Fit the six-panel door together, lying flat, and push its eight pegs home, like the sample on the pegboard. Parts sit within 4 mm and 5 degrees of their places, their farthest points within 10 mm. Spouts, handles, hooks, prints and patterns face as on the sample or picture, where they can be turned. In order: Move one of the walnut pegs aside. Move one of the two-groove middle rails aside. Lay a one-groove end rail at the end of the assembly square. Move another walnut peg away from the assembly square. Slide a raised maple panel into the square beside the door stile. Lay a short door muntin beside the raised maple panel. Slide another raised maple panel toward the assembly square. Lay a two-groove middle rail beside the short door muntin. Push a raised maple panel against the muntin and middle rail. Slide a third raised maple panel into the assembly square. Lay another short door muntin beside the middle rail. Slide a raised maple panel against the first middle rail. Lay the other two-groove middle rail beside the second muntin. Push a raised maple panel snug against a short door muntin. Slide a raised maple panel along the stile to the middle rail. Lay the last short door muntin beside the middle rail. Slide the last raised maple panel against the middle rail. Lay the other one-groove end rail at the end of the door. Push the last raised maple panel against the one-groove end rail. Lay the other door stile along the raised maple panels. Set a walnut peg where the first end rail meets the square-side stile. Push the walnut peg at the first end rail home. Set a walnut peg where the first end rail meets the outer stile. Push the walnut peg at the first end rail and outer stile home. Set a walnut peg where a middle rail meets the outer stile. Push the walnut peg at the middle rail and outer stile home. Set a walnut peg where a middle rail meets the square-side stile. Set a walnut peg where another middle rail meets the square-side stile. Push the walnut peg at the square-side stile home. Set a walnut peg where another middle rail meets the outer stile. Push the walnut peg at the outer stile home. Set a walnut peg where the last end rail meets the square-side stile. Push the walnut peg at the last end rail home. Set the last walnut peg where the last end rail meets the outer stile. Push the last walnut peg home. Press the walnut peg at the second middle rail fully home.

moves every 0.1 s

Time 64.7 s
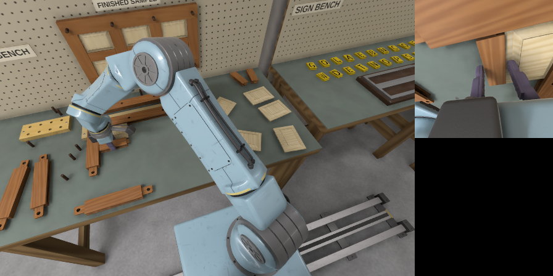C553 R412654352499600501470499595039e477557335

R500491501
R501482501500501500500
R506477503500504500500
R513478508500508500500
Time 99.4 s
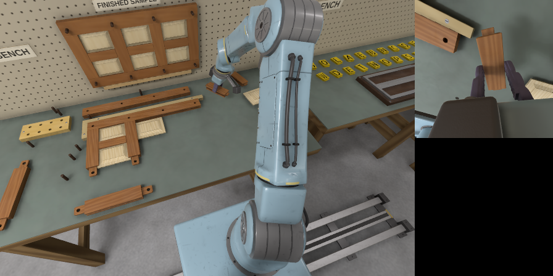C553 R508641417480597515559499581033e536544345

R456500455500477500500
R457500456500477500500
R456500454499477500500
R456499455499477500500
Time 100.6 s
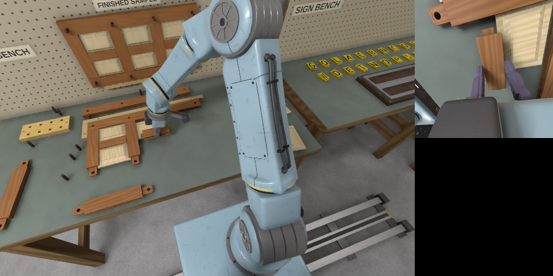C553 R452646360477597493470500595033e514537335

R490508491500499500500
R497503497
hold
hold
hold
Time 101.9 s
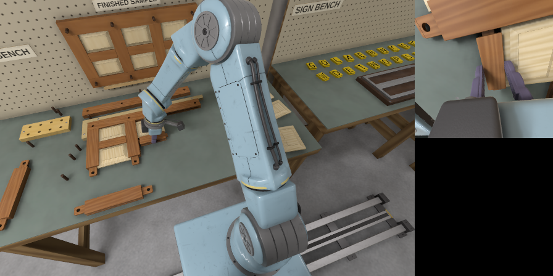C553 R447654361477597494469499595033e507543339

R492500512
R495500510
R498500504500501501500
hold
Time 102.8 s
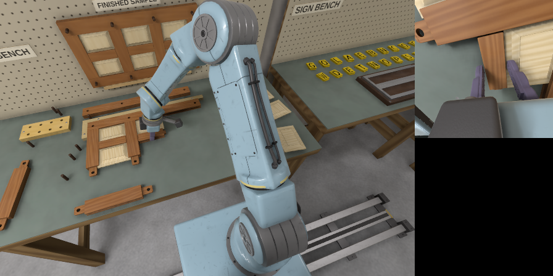C553 R446653363477597494469499595039e506544340

R499501502
hold
hold
R500493501
R501483501
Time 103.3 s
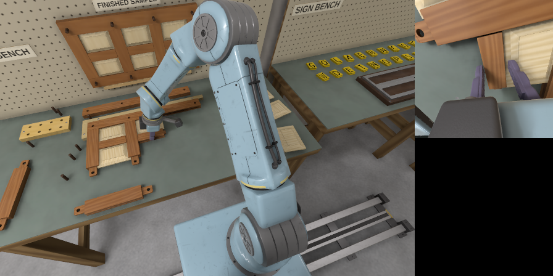C553 R446652363476597494469499595039e507543340

R506477501
R513478503
R528487508500499499500
R542495512500498498500
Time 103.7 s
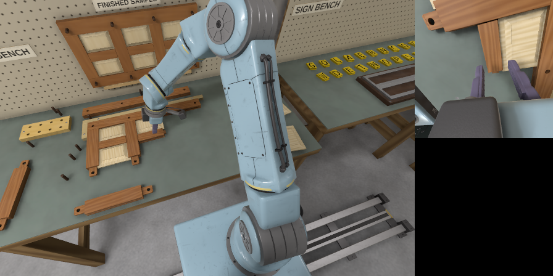C553 R452644365477597494469499595039e514538336

R552499515501498497500
R557500516501498497500
R559500516501498497500
R559500517501498497500
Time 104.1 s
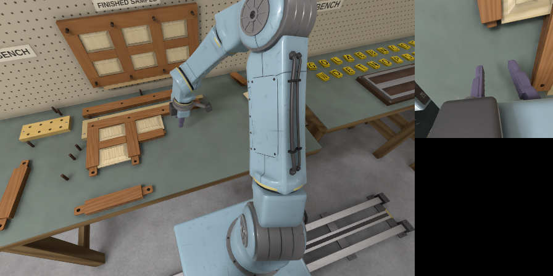C553 R477644372481598495466499594039e528535335

R558500517501498497500
R558501517500498497500
R559501517501498497500
R558500517501498497500
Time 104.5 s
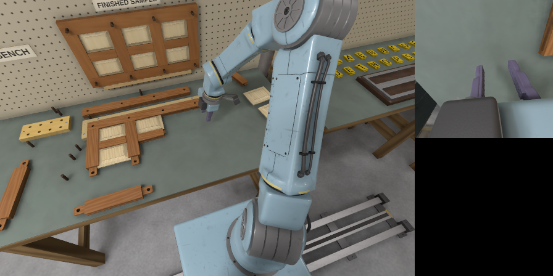C553 R503644379486599496463499593039e541535334

R558500517501498497500
R559500517501498497500
R559500517501499497500
R559500517501499497500
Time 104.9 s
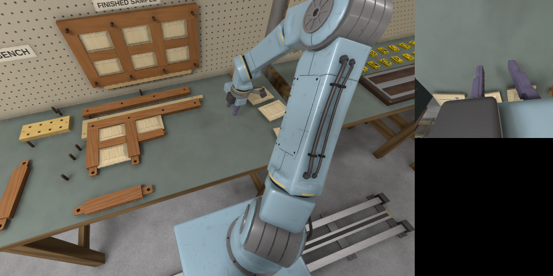C553 R529644386490599497461499592039e554536333

R558501518502498497500
R558500517502498497500
R558500517501498497500
R558500517501498497500
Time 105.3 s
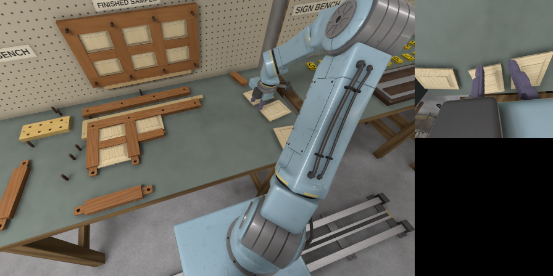C553 R555644393495600498458499591039e565540333

R559501518501498497500
R559501517502498497500
R554505516
R548509514501499498500
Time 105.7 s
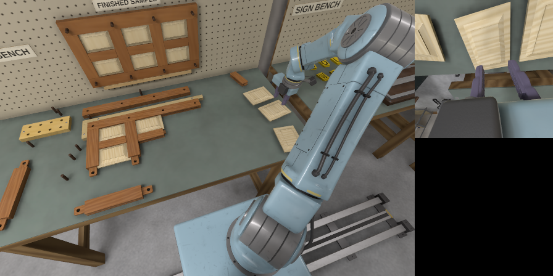C553 R580645401498600500456499590039e575547334

R535511511
R522510506
R510506503
R503502501
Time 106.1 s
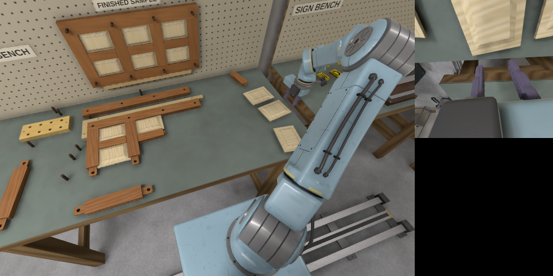C553 R591649403500600500455500589039e580552336

hold
hold
R499507499500500500509
R499514499500499499500
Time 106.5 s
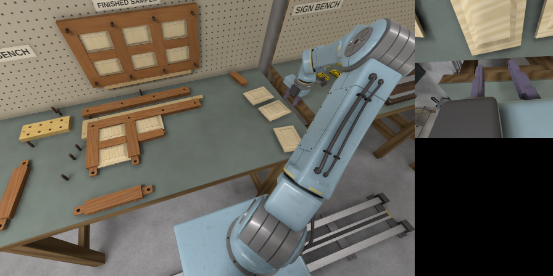C553 R591650403500600501455499589041e581553337

R499517499
R499516499
R496511497
R491504495
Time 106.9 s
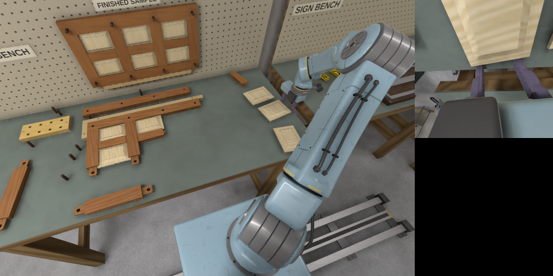C553 R591656403501600500454500589048e581555339

R486499493
R482499491
R473500487500499500500
R465500483500498500500
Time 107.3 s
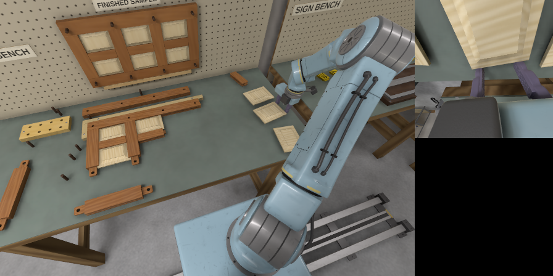C553 R584656400501600501454500589048e577551338

R461500480500497500500
R461500480
R462500479500498500500
R461500478
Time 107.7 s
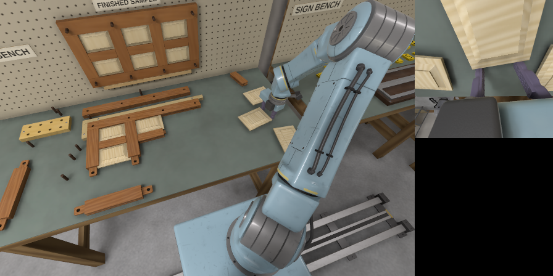C553 R565656390501600501451500587048e568544336

R462499478499498500500
R461500478
R462500478500499500500
R462500477
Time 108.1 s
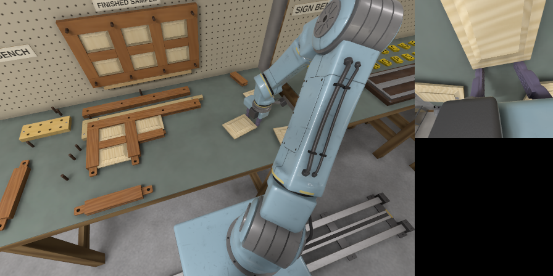C553 R548656380501600501449500586048e558539334

R462500477
R463500477
R462500476
R462500476
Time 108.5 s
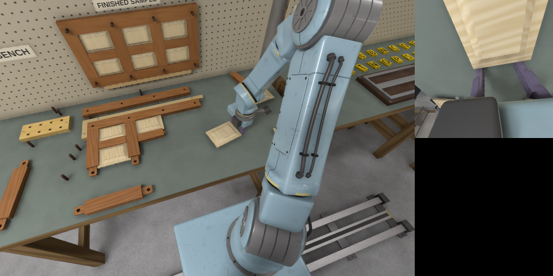C553 R533656372501600501449500586048e546534333

R463500477500502500500
R463500476
R463500477500503500500
R462500477500503500500
